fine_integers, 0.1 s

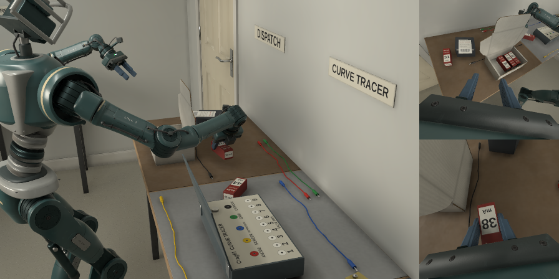R 582 -319 73, 20 61 -77, 95 -30 1, 37. L 544 189 274, 27 -72 -64, -94 -35 0, 46. Base. Camera -589 -1495 785, 64 67 -38, 72 -70 -3
58225,-31926,7338,-21240,-15571,-7736,3739,54431,18909,27393,20350,-14174,9467,4640,0,0,0

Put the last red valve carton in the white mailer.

58252,-31918,7331,-21252,-15581,-7721,3540,54448,18919,27373,20350,-14168,9473,4640,-76,3218,-850
